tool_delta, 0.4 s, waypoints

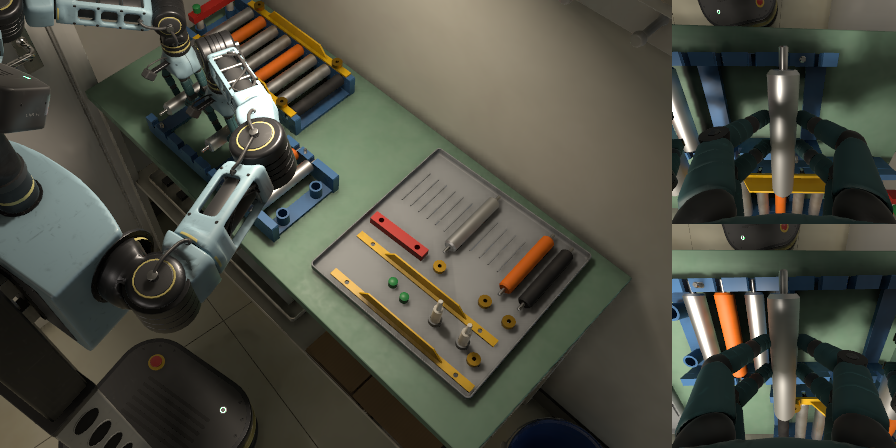R -223 1131 946, 0 100 0, -70 0 71, 22, tips 19 -19 130, 19 19 131, -19 19 130, -19 -19 130. L -326 1131 1048, 0 100 0, -71 0 71, 22, tips 19 18 130, 19 -20 131, -19 -20 130, -19 18 130. Base. Camera 1264, 0 85 53, 100 0 0

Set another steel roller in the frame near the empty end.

R501505563500500500485t500528487i500456468m500459472r500539476 L502505562500500500485t500472486i500543472m500543472r500460474 B500500500
